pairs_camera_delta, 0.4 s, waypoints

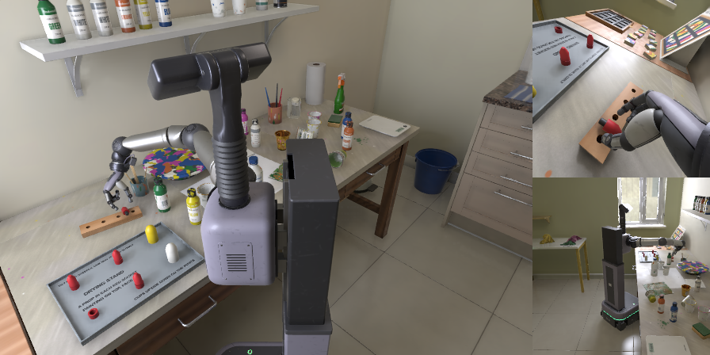R -505 92 1189, 38 87 30, -78 48 -40, 26, tips 13 12 105, 12 64 105, 5 37 62, -8 34 55. Base. Camera 784, -2 -83 -55

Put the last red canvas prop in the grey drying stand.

position x=+1 y=+15 z=+9 rotation rx=+0.0 ry=-0.5 rz=+0.1 grip=-5 thumb thumb_x=+0 thumb_y=+4 thumb_z=+0 index index_x=+0 index_y=-2 index_z=+0 middle middle_x=+0 middle_y=+0 middle_z=+0 ring ring_x=+0 ring_y=+0 ring_z=+0 | base forward=+0 left=+0 turn_left=+0.0
